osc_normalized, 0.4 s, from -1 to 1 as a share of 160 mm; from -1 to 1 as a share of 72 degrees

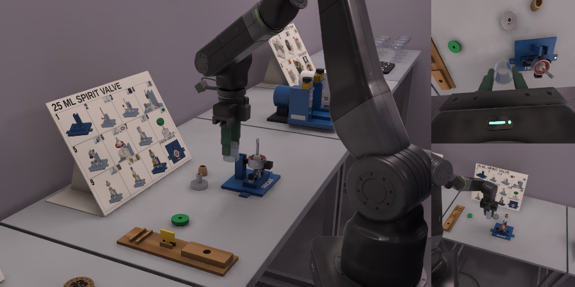R 339 -358 142, 0 0 -100, -44 -90 0, 39. Base. Camera 350 811 578, 2 -94 -34, -100 -2 0

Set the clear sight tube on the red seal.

[-0.308, -0.389, 0.200, 0.000, 0.000, 0.000, 0.46, 0.000, 0.000, 0.000]
